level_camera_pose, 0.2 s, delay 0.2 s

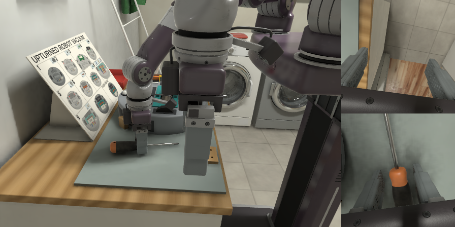R -76 409 594, 0 100 0, 22 0 -98, 48. L 38 196 291, 0 100 0, -4 0 -100, 94. Base. Camera 436, 1 46 89, 100 -3 0
R481602399500600500522500402048 L510549323500600500496500400094 B500500500

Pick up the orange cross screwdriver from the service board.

R481603399500600500522500402008
